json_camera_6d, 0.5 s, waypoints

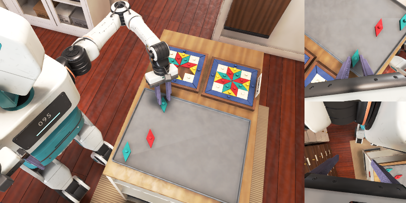R -388 250 673, -1 50 86, 56 -71 42, 128. L 53 -9 1024, 10 69 72, -90 37 -23, 36. Base. Camera 936, 1 -50 -86
{"right": {"position": [-0.388, 0.250, 0.673], "rotation": [-0.827, -0.488, 0.279, 0.562, -0.713, 0.420], "gripper": 0.128}, "left": {"position": [0.053, -0.009, 1.024], "rotation": [0.421, 0.628, -0.655, -0.902, 0.368, -0.227], "gripper": 0.036}, "base": [0.000, 0.000, 0.000]}

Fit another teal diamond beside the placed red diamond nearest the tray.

{"right": {"position": [-0.389, 0.251, 0.673], "rotation": [-0.827, -0.489, 0.278, 0.562, -0.713, 0.419], "gripper": 0.128}, "left": {"position": [0.054, 0.005, 1.047], "rotation": [0.422, 0.624, -0.658, -0.901, 0.369, -0.228], "gripper": 0.036}, "base": [0.000, 0.000, 0.000]}
